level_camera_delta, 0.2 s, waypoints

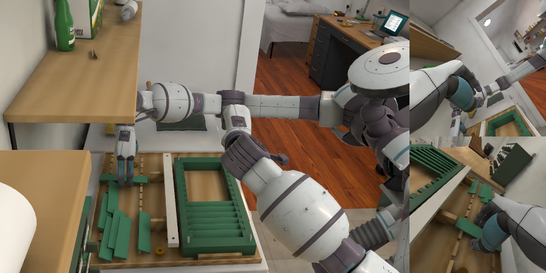R -201 788 1128, 0 100 -3, -1 -3 -100, 46, tips 22 25 153, 34 91 154, 9 92 154. L 111 522 989, -9 69 72, 9 73 -68, 16, tips 21 -40 153, 30 -76 155, 6 -76 155. Base. Camera 825, 3 48 88, 100 -7 0

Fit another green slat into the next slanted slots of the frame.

R500500500500500500497t500503500i500497500m500497500 L500500500t500500500 B500500500
